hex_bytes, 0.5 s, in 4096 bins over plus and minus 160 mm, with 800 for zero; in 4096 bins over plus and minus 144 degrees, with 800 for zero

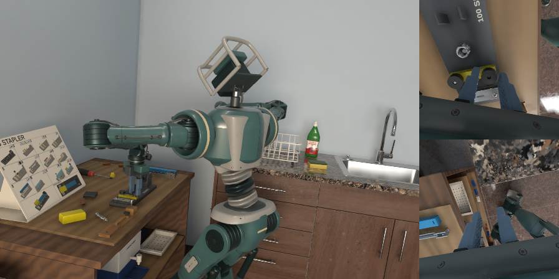R 74 394 1876, 0 100 0, 98 0 -22, 25. L -264 519 1433, 0 100 0, 78 0 -62, 30. Base. Camera 577, 2 19 98, 100 -9 0

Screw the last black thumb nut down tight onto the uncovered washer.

800800800800800800C648007F97FD7FD8017D9D96800800800
